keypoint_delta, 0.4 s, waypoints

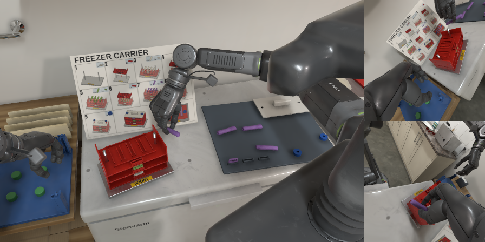R -38 627 619, 0 100 0, -61 0 -80, 4, tips 15 33 124, 16 59 125, 7 45 63, -10 43 56, -22 42 51. L -334 590 448, 0 100 0, -24 0 -97, 31, tips 15 -24 124, 23 -70 125, 6 -70 125, -10 -40 66, -21 -39 60. Base. Camera 782, 0 69 72, 100 0 0

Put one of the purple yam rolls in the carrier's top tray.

R424483487500500493497500508t502508498i501493498m500500500r500500500l500500500 L500500500499499496501499504t500500500i500500500m500500500r500500499l500500500 B500500500
